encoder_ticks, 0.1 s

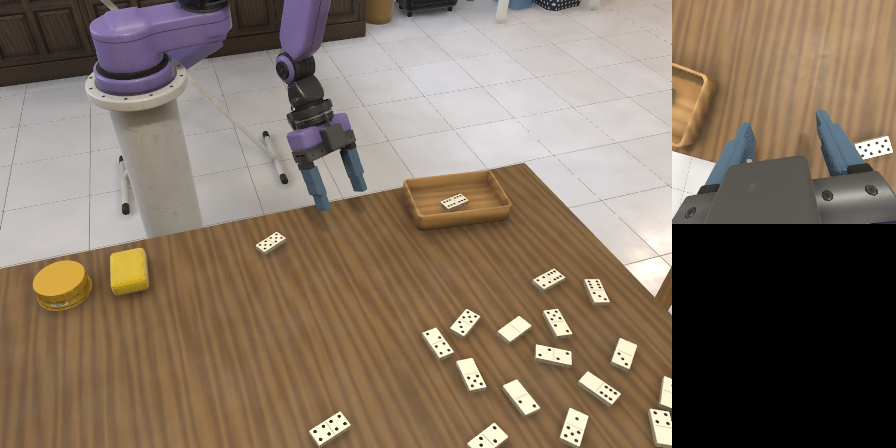R joints -54 64 48 147 9 -45 5, 366 36 81, 46 -19 -87, -38 -92 0, 68. Camera 713 -635 675, -35 66 -66, 89 46 -1
1431,2771,2597,3718,2155,1537,2100,68

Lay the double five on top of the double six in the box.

1362,2958,2601,3718,2060,1539,2051,68
